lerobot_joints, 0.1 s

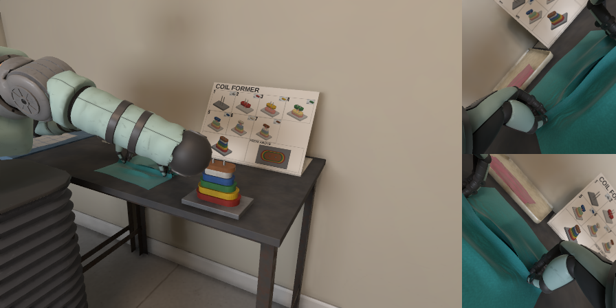R joints 31 68 -40 134 53 -89 96, 429 -245 12, 1 0 -100, 100 -2 1, 1, tips 13 28 104, 18 38 104, 4 47 103. L joints 60 14 -63 107 60 -129 127, 433 -55 13, 0 0 -100, -100 2 0, 0, tips 14 -38 102, 19 -49 105, 3 -52 103. Torso joints 187. Base. Camera -290 -825 407, 85 41 -34, 45 -89 3
{"right_j1.pos": 30.5, "right_j2.pos": 68.3, "right_j3.pos": -40.3, "right_j4.pos": 134.4, "right_j5.pos": 52.5, "right_j6.pos": -89.5, "right_j7.pos": 96.5, "right_grip.pos": 2, "right_thumb_x.pos": 13.4, "right_thumb_y.pos": 28.4, "right_thumb_z.pos": 103.9, "right_index_x.pos": 17.8, "right_index_y.pos": 37.9, "right_index_z.pos": 104.0, "right_middle_x.pos": 4.1, "right_middle_y.pos": 46.8, "right_middle_z.pos": 103.0, "left_j1.pos": 59.7, "left_j2.pos": 14.3, "left_j3.pos": -63.4, "left_j4.pos": 107.3, "left_j5.pos": 59.5, "left_j6.pos": -129.3, "left_j7.pos": 126.6, "left_grip.pos": 0, "left_thumb_x.pos": 14.3, "left_thumb_y.pos": -38.4, "left_thumb_z.pos": 102.2, "left_index_x.pos": 19.1, "left_index_y.pos": -49.3, "left_index_z.pos": 104.8, "left_middle_x.pos": 3.1, "left_middle_y.pos": -51.6, "left_middle_z.pos": 103.2, "t1.pos": 187.2, "forward.pos": 0.0, "left.pos": 0.0, "turn_left.pos": 0.0}

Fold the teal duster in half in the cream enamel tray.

{"right_j1.pos": 30.5, "right_j2.pos": 68.2, "right_j3.pos": -40.4, "right_j4.pos": 134.0, "right_j5.pos": 52.3, "right_j6.pos": -89.3, "right_j7.pos": 96.3, "right_grip.pos": 0, "right_thumb_x.pos": 15.3, "right_thumb_y.pos": 51.8, "right_thumb_z.pos": 94.7, "right_index_x.pos": 15.3, "right_index_y.pos": 23.5, "right_index_z.pos": 96.0, "right_middle_x.pos": 4.0, "right_middle_y.pos": 45.1, "right_middle_z.pos": 102.5, "left_j1.pos": 59.7, "left_j2.pos": 14.3, "left_j3.pos": -63.5, "left_j4.pos": 107.0, "left_j5.pos": 59.4, "left_j6.pos": -128.9, "left_j7.pos": 126.4, "left_grip.pos": 0, "left_thumb_x.pos": 15.3, "left_thumb_y.pos": -55.4, "left_thumb_z.pos": 94.2, "left_index_x.pos": 17.0, "left_index_y.pos": -34.3, "left_index_z.pos": 98.8, "left_middle_x.pos": 3.2, "left_middle_y.pos": -49.0, "left_middle_z.pos": 101.9, "t1.pos": 186.9, "forward.pos": 0.0, "left.pos": 0.1, "turn_left.pos": 0.0}
